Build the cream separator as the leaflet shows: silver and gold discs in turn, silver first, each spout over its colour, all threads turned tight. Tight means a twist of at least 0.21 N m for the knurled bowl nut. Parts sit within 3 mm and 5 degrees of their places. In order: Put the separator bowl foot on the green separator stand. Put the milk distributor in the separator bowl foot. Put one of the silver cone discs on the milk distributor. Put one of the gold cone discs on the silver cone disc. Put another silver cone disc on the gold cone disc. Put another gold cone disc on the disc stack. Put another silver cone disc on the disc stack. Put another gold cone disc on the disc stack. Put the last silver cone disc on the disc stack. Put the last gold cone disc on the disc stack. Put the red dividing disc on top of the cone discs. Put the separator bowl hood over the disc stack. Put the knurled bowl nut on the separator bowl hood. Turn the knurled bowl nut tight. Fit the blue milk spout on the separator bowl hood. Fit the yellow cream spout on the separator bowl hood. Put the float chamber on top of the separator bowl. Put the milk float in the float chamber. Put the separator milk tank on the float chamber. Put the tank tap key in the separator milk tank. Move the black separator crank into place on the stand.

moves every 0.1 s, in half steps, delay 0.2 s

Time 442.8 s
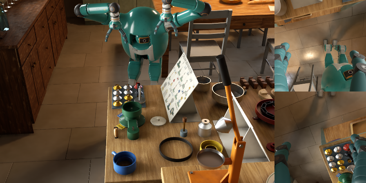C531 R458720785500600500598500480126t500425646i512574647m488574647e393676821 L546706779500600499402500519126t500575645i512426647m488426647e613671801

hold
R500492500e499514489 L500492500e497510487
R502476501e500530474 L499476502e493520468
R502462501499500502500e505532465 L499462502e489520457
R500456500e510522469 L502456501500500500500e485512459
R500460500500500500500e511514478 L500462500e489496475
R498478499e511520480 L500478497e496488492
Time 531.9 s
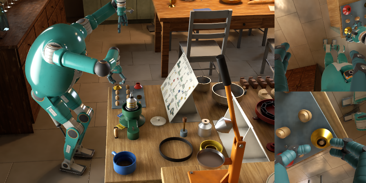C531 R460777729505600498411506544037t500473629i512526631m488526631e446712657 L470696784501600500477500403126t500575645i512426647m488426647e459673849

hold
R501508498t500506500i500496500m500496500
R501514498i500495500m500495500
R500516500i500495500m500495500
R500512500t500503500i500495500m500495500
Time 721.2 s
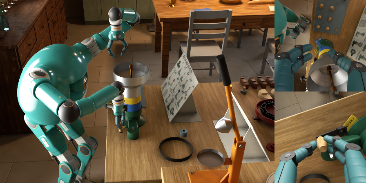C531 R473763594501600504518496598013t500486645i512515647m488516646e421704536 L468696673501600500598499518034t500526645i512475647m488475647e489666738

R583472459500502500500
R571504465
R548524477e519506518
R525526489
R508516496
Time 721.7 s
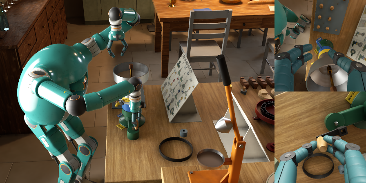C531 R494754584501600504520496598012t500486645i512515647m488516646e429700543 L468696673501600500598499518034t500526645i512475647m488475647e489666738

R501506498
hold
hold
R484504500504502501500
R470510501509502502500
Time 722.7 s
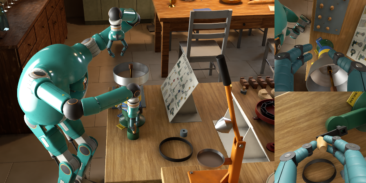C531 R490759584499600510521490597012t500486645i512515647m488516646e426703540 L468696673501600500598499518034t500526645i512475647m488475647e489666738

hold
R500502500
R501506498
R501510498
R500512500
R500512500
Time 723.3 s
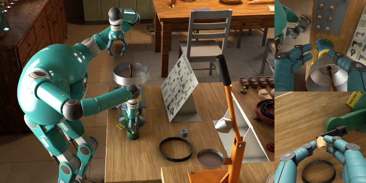C531 R490760584499599511521490597012t500486645i512515647m488516646e425703540 L468696673501600500598499518034t500526645i512475647m488475647e489666738

R500510500
R500510500
R500510500
R500512500
R500512500
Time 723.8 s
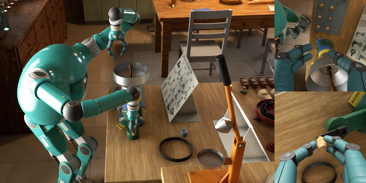C531 R490763584499599511521490597012t500486645i512515647m488516646e425705540 L468696673501600500598499518034t500526645i512475647m488475647e489666738

R500510500
R500508500
R499508502
R500500500
hold
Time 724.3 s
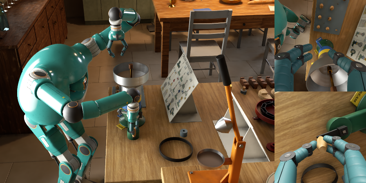C531 R490766584499599511521489597012t500486645i512514647m488516646e425706540 L468696673501600500598499518034t500526645i512475647m488475647e489666738

hold
hold
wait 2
R499498502t500517493i500484493m500486495
Rt500508497i500493497m500494498
R500498500t500499500i500501500m500501500
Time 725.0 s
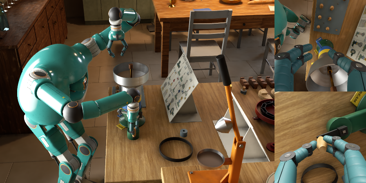C531 R490766584499599511521489597012t500486645i512514647m488516646e425706540 L468696673501600500598499518034t500526645i512475647m488475647e489666738

R500494500t500498500i500502500m500502500
R500480500t500497500i500503500m500503500
R500462500t500497500i500503500m500503500
R494444501498498499500t500490500i500510500m500510500
R485434503497494500500t500482500i500517499m500518500
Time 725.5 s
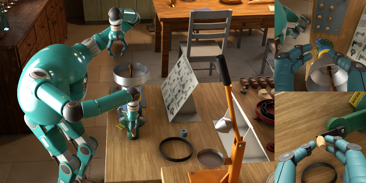C531 R490763584499599511521490597018t500483645i512518647m488519646e425706540 L468696673501600500598499518034t500526645i512475647m488475647e489666738

R462424505496482499500t500476500i500523499m500524500
R436420509493470499500t500473500i500527500m500527500
R416418511491460498500t500474500i500526500m500526500e462450474
R405424512491456498500m500516500e455448473
R409434510493462496500
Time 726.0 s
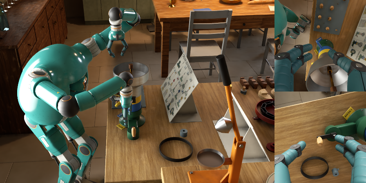C531 R482746585499600507508493599064t500459646i512540647m488542647e422697537 L468696673501600500598499518034t500526645i512475647m488475647e489666738

R420444509494472498500
R441464506497484500500t500498500
R463476504i500501500
R485490503
R496496502
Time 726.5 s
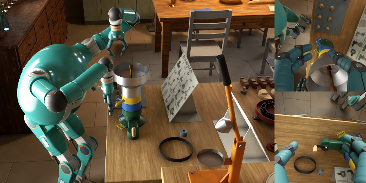C531 R459729587501600500479500598099t500441646i512557647m488557647e411686531 L468696673501600500598499518034t500526645i512475647m488475647e489666738

R500500500
R500500500500498500500
hold
hold
hold
hold
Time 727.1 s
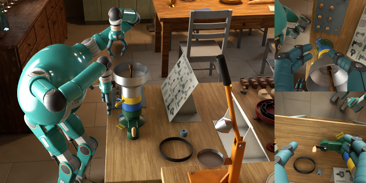C531 R458728588501600501478500598100t500441646i512558647m488557647e410686531 L468696673501600500598499518034t500526645i512475647m488475647e489666738

hold
hold
hold
hold
hold
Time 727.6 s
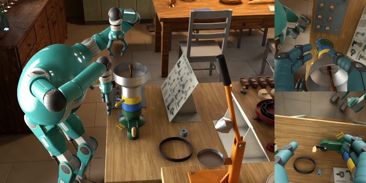C531 R458728587501600501478500598100t500441646i512558647m488557647e410686531 L468696673501600500598499518034t500526645i512475647m488475647e489666738

hold
hold
hold
hold
hold
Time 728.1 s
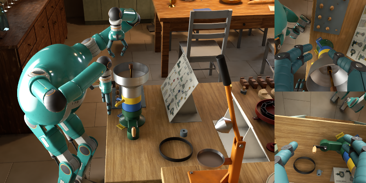C531 R458728587501600501478500598100t500441646i512558647m488557647e410686531 L468696673501600500598499518034t500526645i512475647m488475647e489666738

done
